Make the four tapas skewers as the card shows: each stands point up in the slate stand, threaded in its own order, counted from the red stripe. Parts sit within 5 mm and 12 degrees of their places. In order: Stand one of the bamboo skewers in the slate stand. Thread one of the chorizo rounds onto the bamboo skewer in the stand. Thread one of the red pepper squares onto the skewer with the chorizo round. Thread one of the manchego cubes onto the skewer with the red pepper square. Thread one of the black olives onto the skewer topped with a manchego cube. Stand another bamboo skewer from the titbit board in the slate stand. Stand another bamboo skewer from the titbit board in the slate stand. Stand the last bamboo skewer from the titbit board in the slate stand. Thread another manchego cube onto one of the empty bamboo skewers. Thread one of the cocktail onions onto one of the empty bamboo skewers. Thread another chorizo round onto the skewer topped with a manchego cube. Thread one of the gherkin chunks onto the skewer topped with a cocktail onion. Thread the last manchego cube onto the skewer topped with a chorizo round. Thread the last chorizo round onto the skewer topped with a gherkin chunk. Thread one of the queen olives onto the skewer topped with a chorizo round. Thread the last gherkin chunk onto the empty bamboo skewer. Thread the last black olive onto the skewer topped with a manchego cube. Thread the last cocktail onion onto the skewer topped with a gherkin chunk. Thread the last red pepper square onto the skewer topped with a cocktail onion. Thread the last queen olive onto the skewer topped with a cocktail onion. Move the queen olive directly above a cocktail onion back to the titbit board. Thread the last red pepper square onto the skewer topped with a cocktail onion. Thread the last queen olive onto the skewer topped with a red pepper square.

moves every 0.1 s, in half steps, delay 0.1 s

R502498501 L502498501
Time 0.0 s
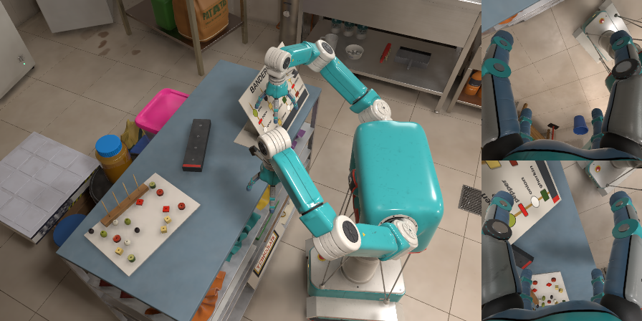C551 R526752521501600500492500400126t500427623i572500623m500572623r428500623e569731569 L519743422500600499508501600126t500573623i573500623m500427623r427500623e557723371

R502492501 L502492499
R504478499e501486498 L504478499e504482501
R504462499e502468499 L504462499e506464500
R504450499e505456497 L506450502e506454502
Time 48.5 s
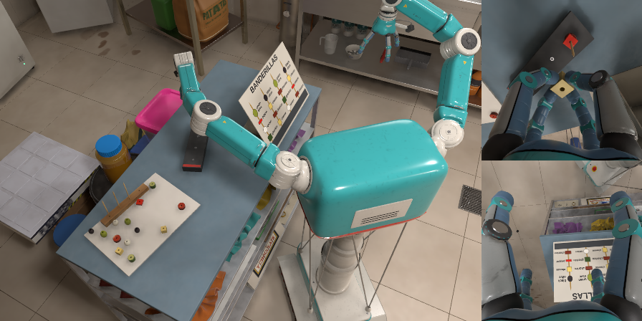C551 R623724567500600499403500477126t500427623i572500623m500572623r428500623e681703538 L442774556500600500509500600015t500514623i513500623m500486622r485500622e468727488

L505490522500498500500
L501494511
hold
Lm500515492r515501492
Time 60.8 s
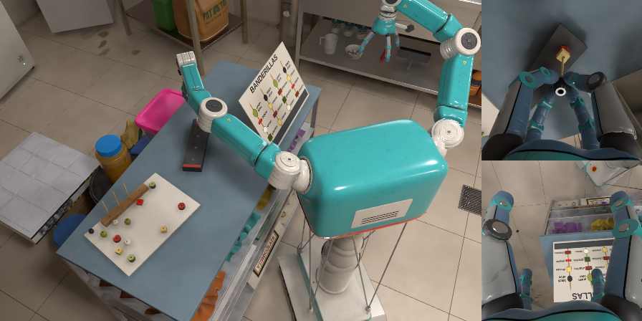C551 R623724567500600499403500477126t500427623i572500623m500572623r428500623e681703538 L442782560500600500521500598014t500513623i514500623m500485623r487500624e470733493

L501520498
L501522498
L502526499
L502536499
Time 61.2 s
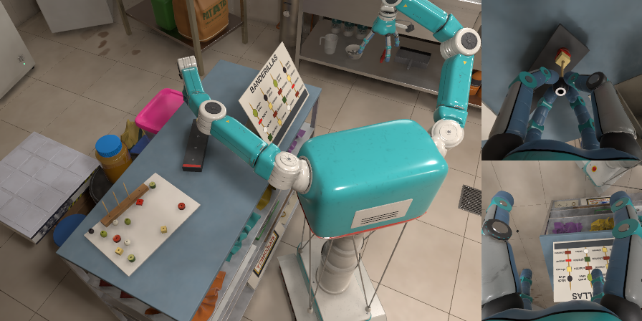C551 R623724567500600499403500477126t500427623i572500623m500572623r428500623e681703538 L442787560500600501521500598014t500513623i514500623m500485623r487500624e469735493

L502548499t500491495i487500493m500513494r513500493
L502554499t500497499i495500498m500504498r505500498
L502552499t500501500i501500500m500499500r499500500
L502532499t500502500i502500500m500498500r498500500
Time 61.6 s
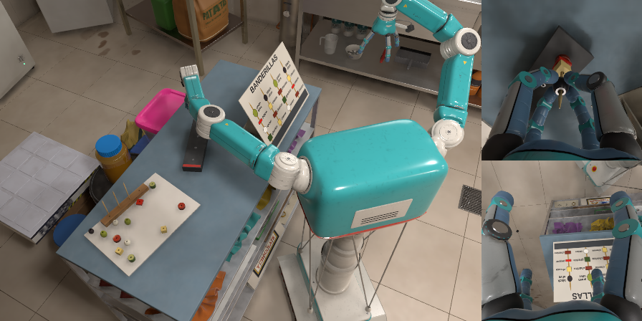C551 R623724567500600499403500477126t500427623i572500623m500572623r428500623e681703538 L443798560500600500521500598017t500514624i515500623m500484623r486500624e468740492

L502512499t500503500i503500500m500497500r497500500
L501502496t500504500i504500500m500496500r496500500
Lt500504500r496500500
Li501500500m500499500
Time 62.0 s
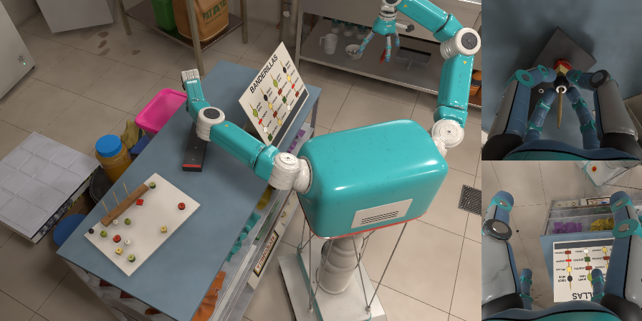C551 R623723567500600499403500477126t500427623i572500623m500572623r428500623e681703538 L443800560500600501521500598026t500519624i519500624m500480623r481500624e468741492

Lm500501500r499500500
L501494498r500500499
L501478498
L501456498
L501428498
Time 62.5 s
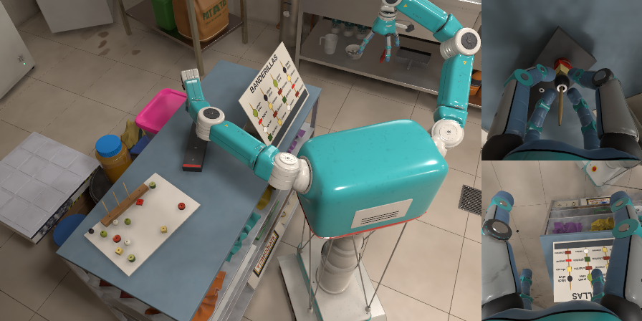C551 R623723567500600499403500477126t500427623i572500623m500572623r428500623e681703538 L443798560500600501521499598025t500519624i519500623m500481623r481500623e468739492

L501408498
L499400496
L490402491
L464428472
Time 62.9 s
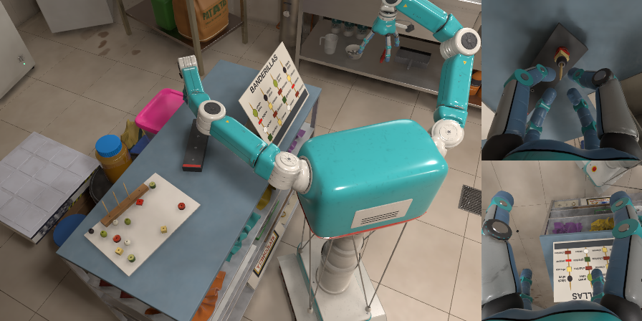C551 R623723567500600499403500477126t500427623i572500623m500572623r428500623e681703538 L442779560500600501521499598025t500519624i519500623m500481623r481500623e470731493

L438460453
L424484441
L426494442
L438498453
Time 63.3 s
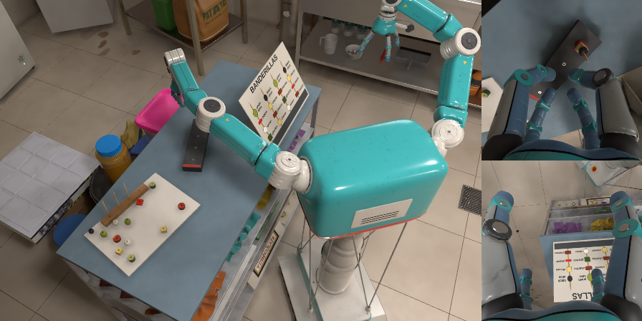C551 R623723567500600499403500477126t500427623i572500623m500572623r428500623e681703538 L429771550500600501521499598025t500519624i519500623m500481623r481500623e468729489

L450496462
L465496474
L476496481
hold
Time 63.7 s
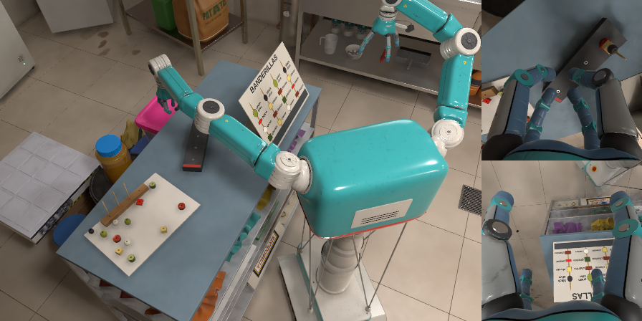C551 R623724567500600499403500477126t500427623i572500623m500572623r428500623e681703538 L419771543500600501521499598025t500519624i519500623m500481623r481500623e470731492

L499496496
L501496498
hold
hold
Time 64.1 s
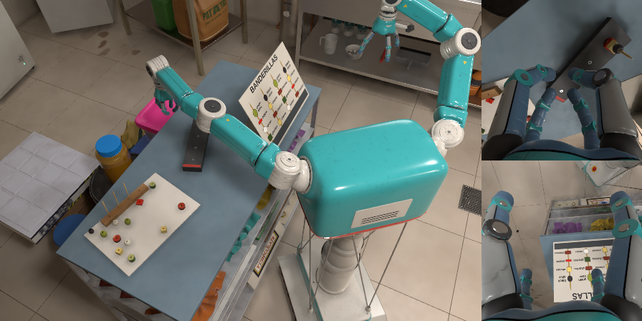C551 R623723567500600499403500477126t500427623i572500623m500572623r428500623e681703538 L419771542500600500521500598025t500519624i519500623m500481623r481500623e470731492

hold
hold
R501490496 L501492498
R501478496e500482500 L501478498e512484511
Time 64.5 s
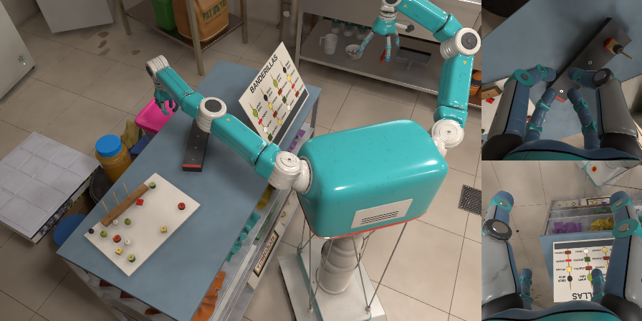C551 R623723567500600499403500477126t500427623i572500623m500572623r428500623e681702538 L419771542500600500521500598025t500519624i519500623m500481623r481500623e470731493

R501462498e500466500 L502460499e514468516
R501456498e500458500 L501454496e516460517
R501462496e500464500 L501464496e518468519
R501476498e500478500 L501478498
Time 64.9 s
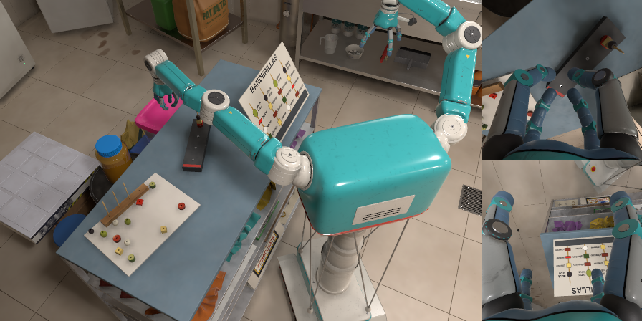C551 R623715567500600499403500477126t500427623i572500623m500572623r428500623e681695538 L419763542500600501521499598025t500519624i519500623m500481623r481500623e474723496

hold
hold
R501496498
hold
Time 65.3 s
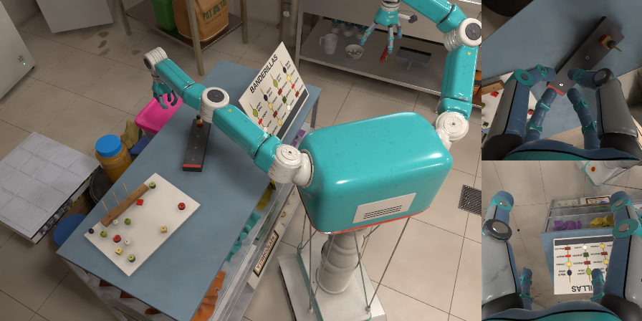C551 R623715567500600499403500477126t500427623i572500623m500572623r428500623e681694538 L419763542500600500521500598025t500519624i519500623m500481623r481500623e473722495

hold
B500500497
B501500489
B503500476
